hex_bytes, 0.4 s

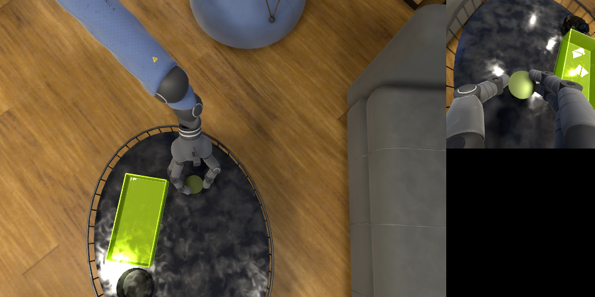R -80 1022 133, 3 75 -66, -98 -11 -17, 42, tips 0 -33 176, 15 25 176, -15 38 178. Camera 1479, 0 97 23, 100 0 0

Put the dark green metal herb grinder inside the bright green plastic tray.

A00B787DAA1C85E57AD058007B1816800828805800844812
